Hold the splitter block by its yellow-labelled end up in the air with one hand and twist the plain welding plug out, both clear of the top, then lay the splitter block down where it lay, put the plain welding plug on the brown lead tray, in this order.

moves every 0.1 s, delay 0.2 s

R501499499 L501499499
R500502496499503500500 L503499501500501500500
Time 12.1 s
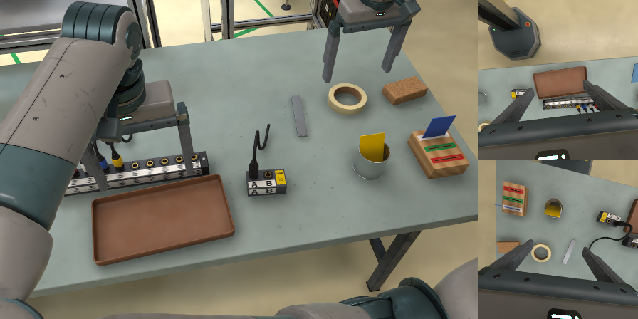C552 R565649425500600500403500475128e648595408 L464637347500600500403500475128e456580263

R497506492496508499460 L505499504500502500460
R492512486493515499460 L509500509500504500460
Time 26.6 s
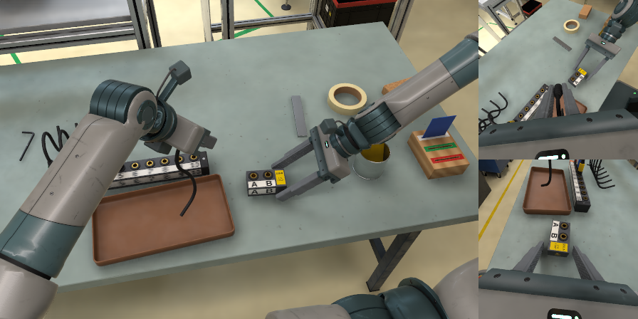C552 R524700387429571494491500600075e644614414 L485653381533579551584500446020e439616269

Le500506495
hold
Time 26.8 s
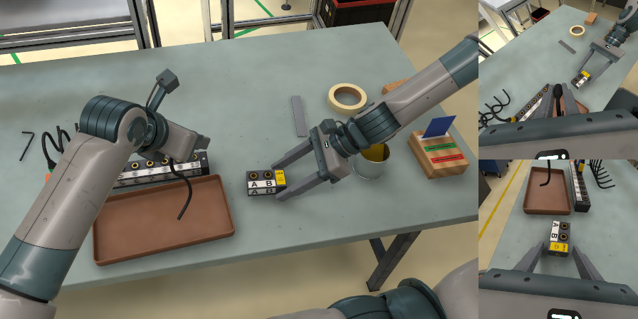C552 R523700387429571494491500600075e644614414 L482653381532576557587500451020e439624264

L501498499500499500500
hold
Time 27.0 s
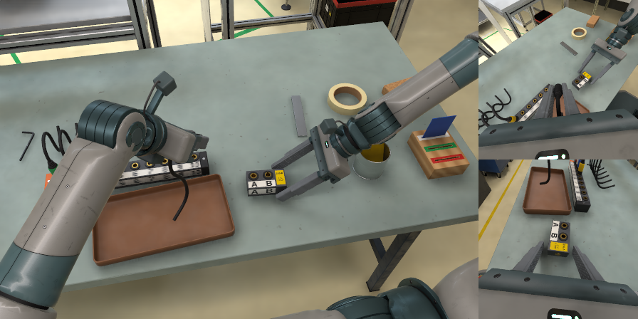C552 R524700387429571494491500600075e644614414 L482653381532575558588500452020e438626263

R501499499
hold
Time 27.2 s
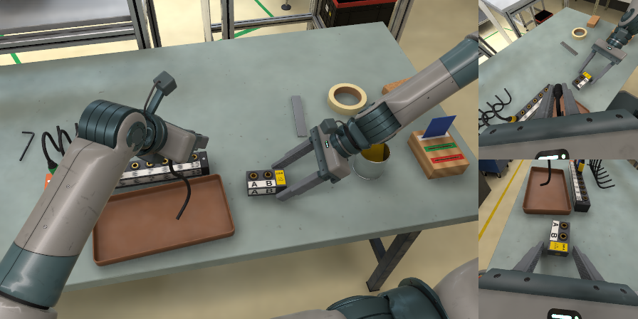C552 R524700387429571494491500600075e644614414 L482653381532575558588500452020e438626263

R502498499 L501499499
R503496499 L499501498501500500500e500503498
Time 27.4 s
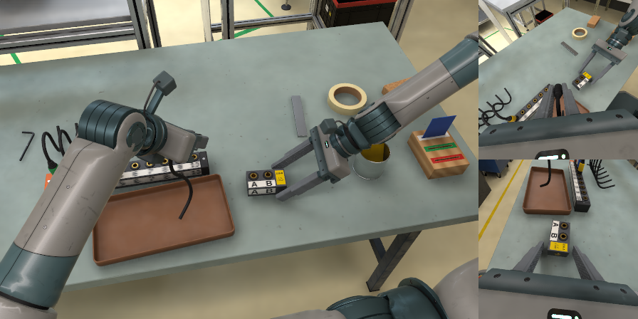C552 R524700387429571494491500600075e644614414 L482653381532575558588500453020e438626263

R503494499 L497502497501499500500e500506497
R503493499 L497503497502499499500e500509495
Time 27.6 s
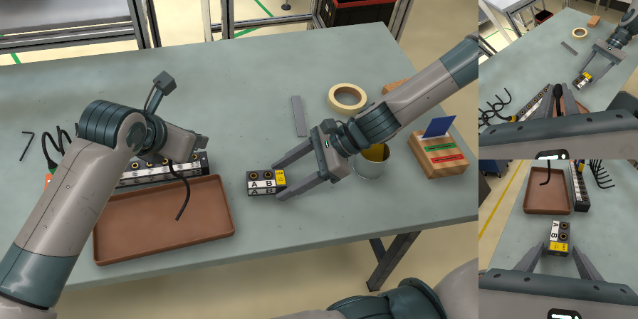C552 R524700387429571494491500600075e644614414 L482653381531575558588500453020e438626263

R504493499 L496503496e500508494
R504492500 L496503496501498500500e500508494
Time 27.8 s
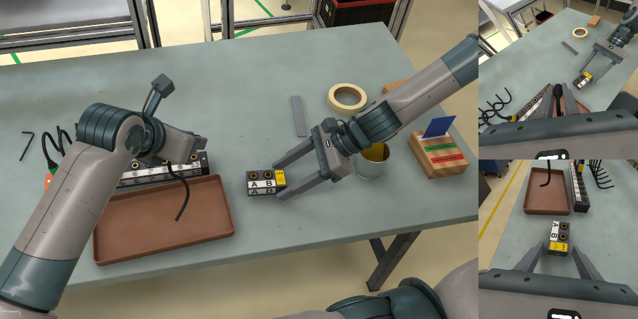C552 R524699387429571494491500600075e644613414 L481653380531574559588500453020e438627262

R504492500 L496503496501498500500e500508495
R504492499 L497504497e500506496
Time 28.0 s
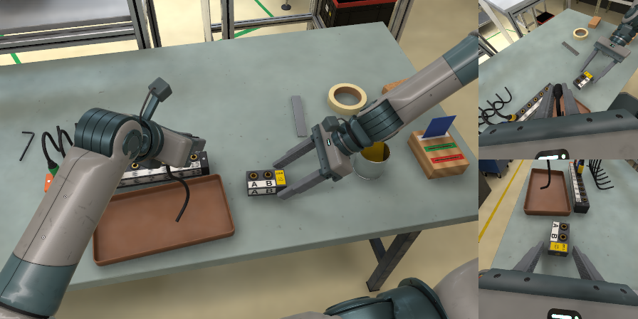C552 R524698387429571494491500600075e645612414 L480654380532574560589500453020e438629261

R504492499 L498504497e501496491
R504492499 L497504497501499500500e504483487
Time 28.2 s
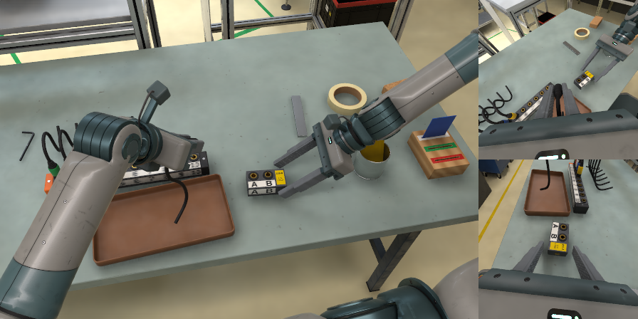C552 R525696387429571494491500600075e645611414 L479655380531573561589500455020e438631261

R504492499 L496504496e506475484
R506489499 L493506495502498499500e509469479
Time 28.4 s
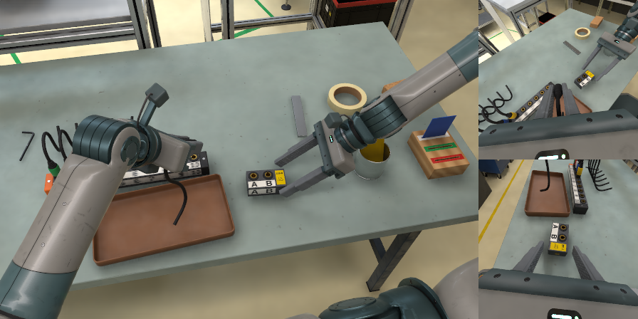C552 R525695387429571494491500600075e646609413 L479656379531573561589500455020e439631260

R510479499 L486514493504496498500e514461471
R515470500 L479522490506494497500e519456466
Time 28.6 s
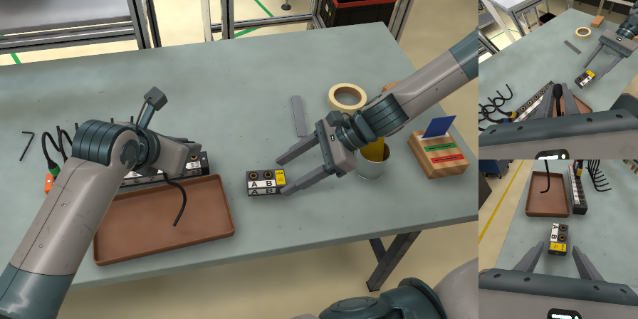C552 R526694387429571494491500600075e646608413 L478657379531573562590500455020e440627257

R520461500 L473529487508492497500e520462466
R525454500 L468535484509490497500
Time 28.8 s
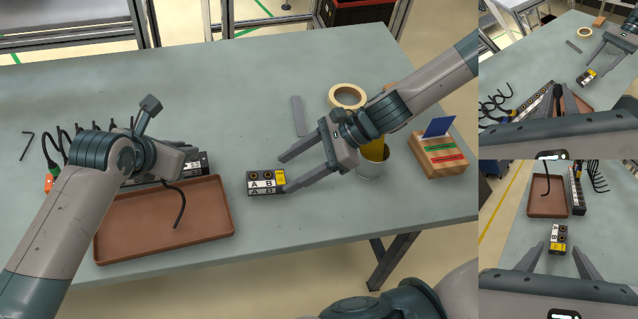C552 R527691388429571494491500600075e647605412 L476659378530571564590500457020e442620253

R525452501e523445474 L465541484510489497500
R522458500e523462480 L465547484510488497500
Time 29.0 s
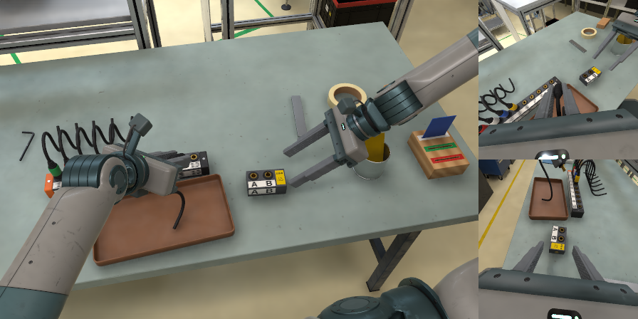C552 R531684388429570494491500600075e650599410 L471665376529567568592500461020e445613247

R516469500e521482490 L466550485510488497500
Re513496497 L469552486510488497500
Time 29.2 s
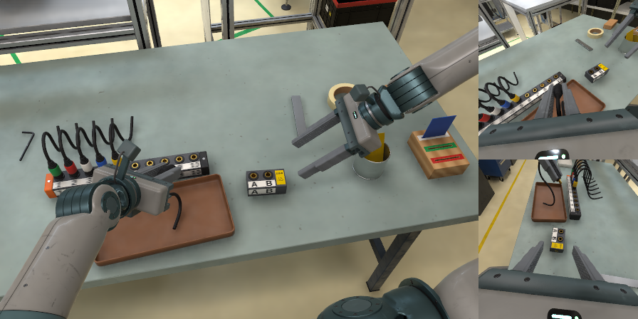C552 R535676388429570494491500600075e655589406 L465671374526562574594500467020e448611241

L474550488509490498500
L481546491506492499500
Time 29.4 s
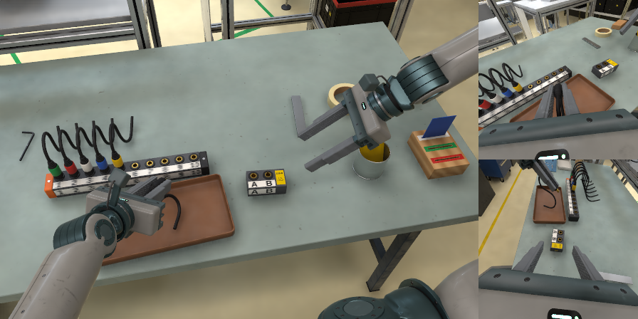C552 R537671388429570494491500600075e659585403 L459680371522557579596500473020e449614238

L488538493
R502499499 L494527496501498500500
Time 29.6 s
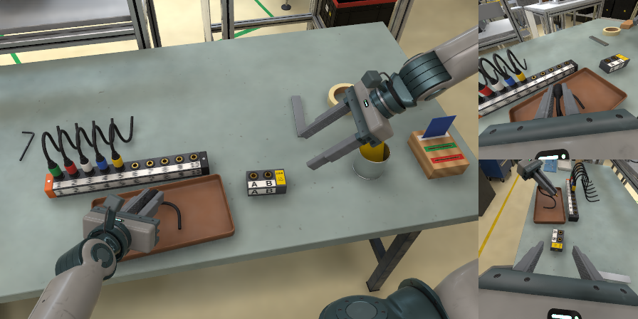C552 R538671388429571494491500600075e661585403 L455688369518552584598500479020e449620235

L498516497
hold
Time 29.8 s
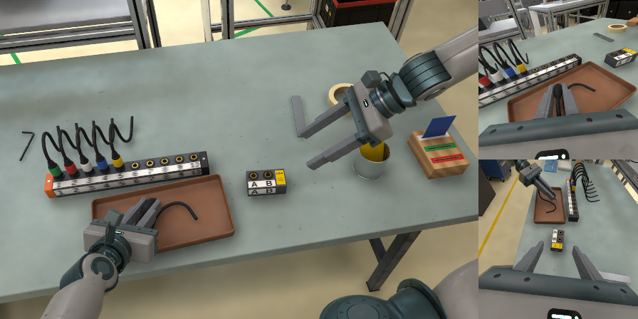C552 R538671388429571494491500600075e661585403 L453695369516550585598500482020e448625234

hold
hold
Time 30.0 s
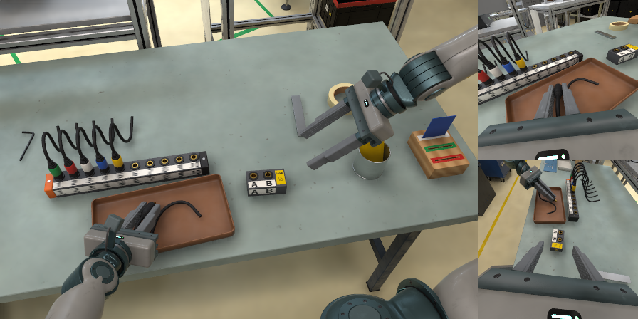C552 R538671388429571494491500600075e661585403 L452697368516550585598500482020e448627234

R501499499
hold
L501499499500500500540
hold
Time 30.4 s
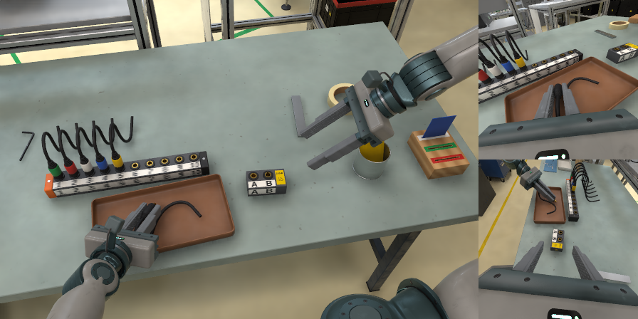C552 R538671388429571494491500600075e661585403 L452698368516550585598500482020e448628234

hold
hold
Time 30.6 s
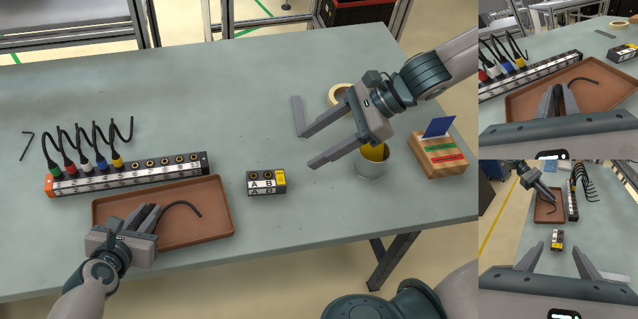C552 R538671388429571494491500600075e661585403 L452698368516550585598500482038e448628234

hold
L501491497
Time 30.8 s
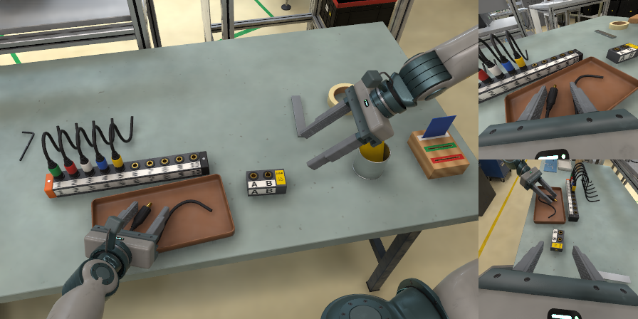C552 R538670388429571494491500600075e661585403 L452698368516550585598500482060e448628234

L500481494
L499468490
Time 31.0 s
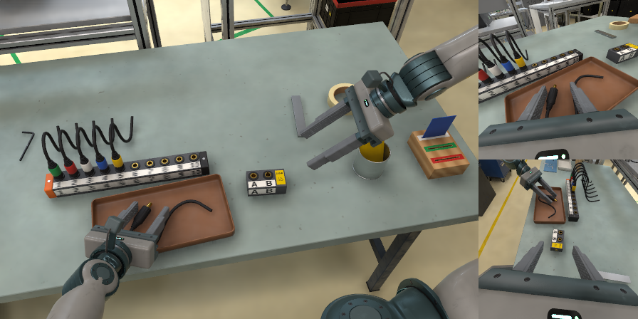C552 R538670388429571494491500600075e661585403 L452698368516550585598500482060e448628234

L499459486
L498453484
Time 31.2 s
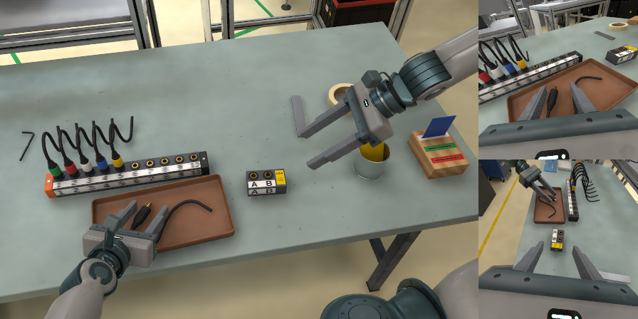C552 R538671388429571494491500600075e661585403 L452694367516550585598500482060e449627233

L498452483
L498457485
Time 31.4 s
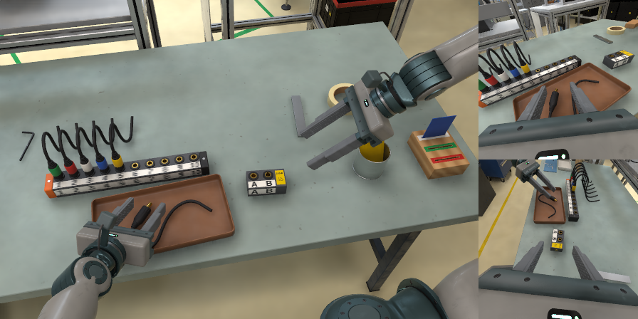C552 R538670388429571494491500600075e661585403 L452688365516550585598500482060e451624230

L499465488
L500477492
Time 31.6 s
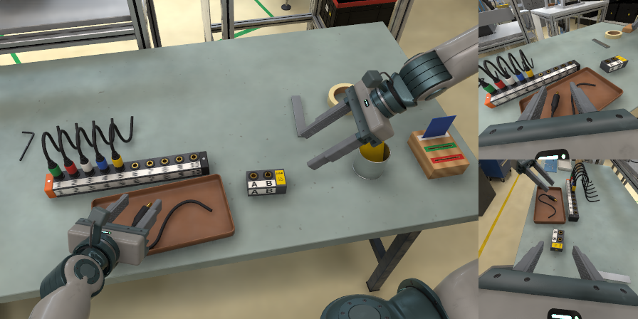C552 R538670388429571494491500600075e661585403 L451680362516551585598500482060e454620226

hold
hold
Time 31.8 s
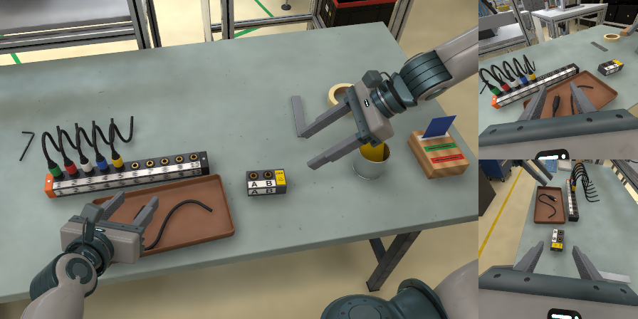C552 R538670388429571494491500600075e661585403 L451674360516551585598500482060e456618223

hold
L501498500
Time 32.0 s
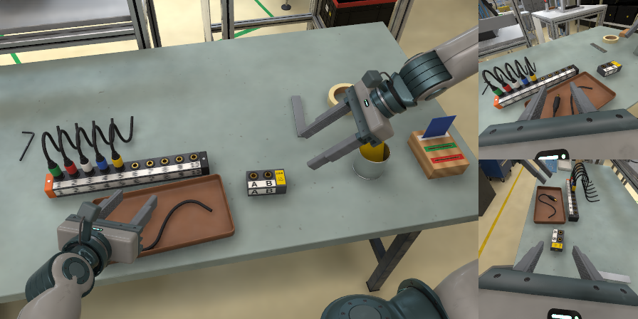C552 R538670388429571494491500600075e661585403 L451673360516550585598500482060e457617222

Le498505501
hold
L501499499
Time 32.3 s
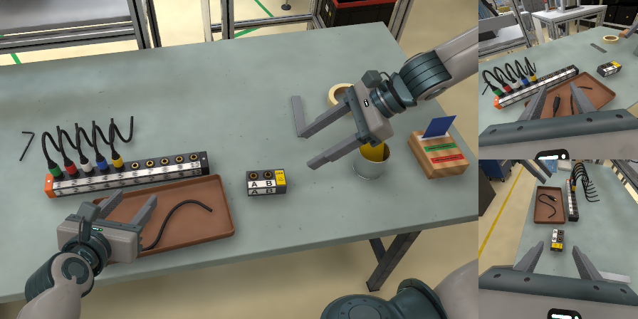C552 R538671388429571494491500600075e661585403 L451673360516550585598500482060e457617222

hold
hold
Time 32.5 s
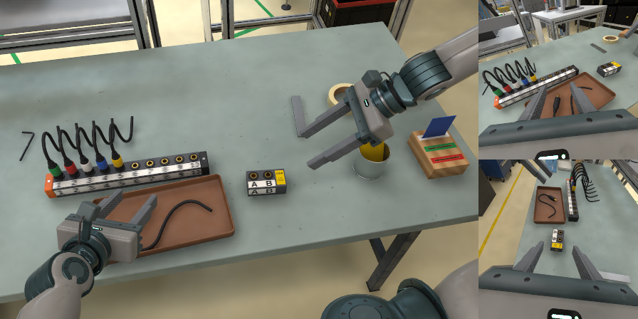C552 R538670388429571494491500600075e661585403 L451673360516550585598500482060e457618222

hold
hold
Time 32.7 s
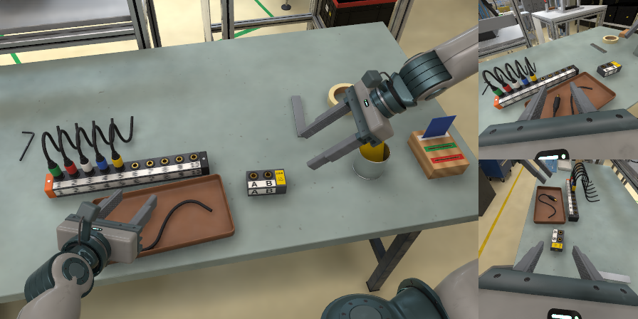C552 R538671388429571494491500600075e661585403 L451673360516550585598500482060e457618221

hold
hold
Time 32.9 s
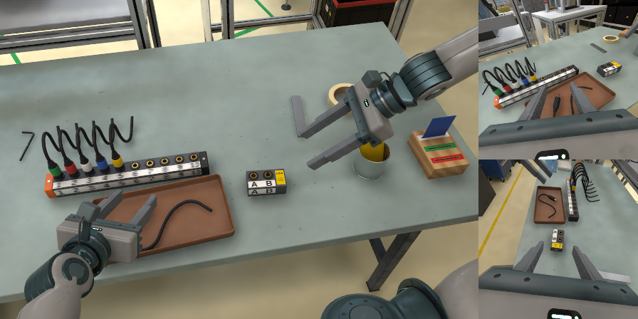C552 R538671388429571494491500600075e661585403 L451673360516550585598500482060e457618221

hold
hold
